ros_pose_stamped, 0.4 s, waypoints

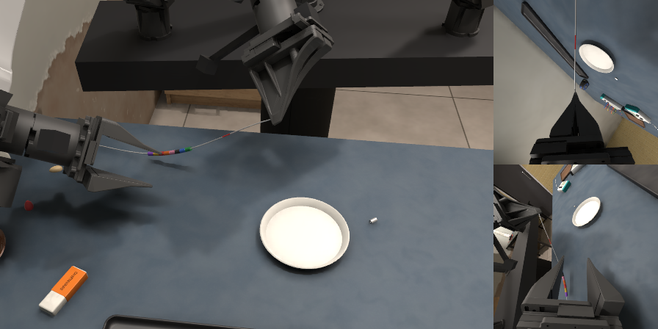R 464 -265 86, -12 87 -48, 65 -30 -70, 42. L 428 -99 140, 87 22 -45, -48 58 -66, 0. Camera 913 -154 525, -72 3 -70, 3 100 1
right_pose: {position: {x: 0.4639, y: -0.2653, z: 0.0860}, orientation: {x: -0.796, y: -0.329, z: -0.128, w: 0.492}}
right_gripper: {position: 0.0416}
left_pose: {position: {x: 0.4277, y: -0.0991, z: 0.1399}, orientation: {x: -0.434, y: 0.732, z: -0.149, w: 0.503}}
left_gripper: {position: 0.0000}

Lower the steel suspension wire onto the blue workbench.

right_pose: {position: {x: 0.4639, y: -0.2652, z: 0.0861}, orientation: {x: -0.795, y: -0.329, z: -0.128, w: 0.492}}
